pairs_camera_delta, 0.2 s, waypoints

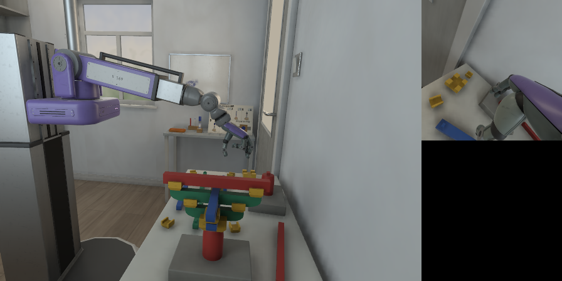R 103 53 907, -4 97 23, 100 5 -4, 70, tips 15 5 122, 24 90 123, 6 90 123, -8 32 78, -18 32 70. Base. Camera 1149, 4 -97 -23

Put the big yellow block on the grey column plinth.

position x=+28 y=+25 z=+48 rotation rx=+0.2 ry=+0.1 rz=-0.3 grip=+1 thumb thumb_x=+0 thumb_y=+0 thumb_z=+0 index index_x=+0 index_y=+0 index_z=+0 middle middle_x=+0 middle_y=+0 middle_z=+0 ring ring_x=+0 ring_y=+0 ring_z=+0 little little_x=+0 little_y=+0 little_z=+0 | base forward=+0 left=+0 turn_left=+0.0
